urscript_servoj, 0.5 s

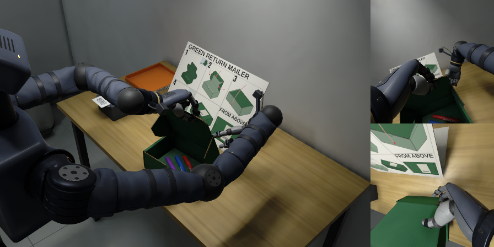R joints 71 27 -48 42 90 -99 49, 626 -197 122, -55 74 -39, 55 -4 -84, 48, tips 15 3 124, 15 90 126, 7 43 74, -10 40 66, -21 39 60. L joints 85 -2 -78 103 21 -94 97, 522 -176 268, 44 -32 -84, -89 -4 -45, 0, tips 14 -41 124, 19 -53 125, 5 -53 125, -9 -40 63, -21 -39 56. Torso joints 637. Base. Camera -173 -785 963, 58 54 -61, 68 -73 1
servoj([1.2340, 0.4775, -0.8377, 0.7378, 1.5701, -1.7270, 0.8561]) # right
rq_move(128) # right
set_thumb([0.015, 0.003, 0.124]) # right
set_index([0.015, 0.090, 0.126]) # right
set_middle([0.007, 0.043, 0.074]) # right
set_ring([-0.010, 0.040, 0.066]) # right
set_little([-0.021, 0.039, 0.060]) # right
servoj([1.4782, -0.0329, -1.3573, 1.7944, 0.3634, -1.6492, 1.6893]) # left
rq_move(255) # left
set_thumb([0.014, -0.041, 0.124]) # left
set_index([0.019, -0.053, 0.125]) # left
set_middle([0.005, -0.053, 0.125]) # left
set_ring([-0.009, -0.040, 0.063]) # left
set_little([-0.021, -0.039, 0.056]) # left
set_torso([0.637])
set_base([0.000, 0.000, 0.0000])

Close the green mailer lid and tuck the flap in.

servoj([1.2320, 0.4728, -0.8421, 0.7383, 1.5718, -1.7406, 0.8310]) # right
rq_move(140) # right
set_thumb([0.015, 0.008, 0.124]) # right
set_index([0.015, 0.086, 0.126]) # right
set_middle([0.006, 0.043, 0.074]) # right
set_ring([-0.010, 0.040, 0.065]) # right
set_little([-0.021, 0.039, 0.059]) # right
servoj([1.4806, -0.0653, -1.6720, 1.9155, -0.0981, -1.7642, 1.8518]) # left
set_thumb([0.019, -0.071, 0.107]) # left
set_index([0.020, -0.037, 0.118]) # left
set_middle([0.005, -0.036, 0.116]) # left
set_ring([-0.009, -0.041, 0.057]) # left
set_little([-0.021, -0.041, 0.052]) # left
set_torso([0.636])
set_base([0.000, 0.000, -0.0001])
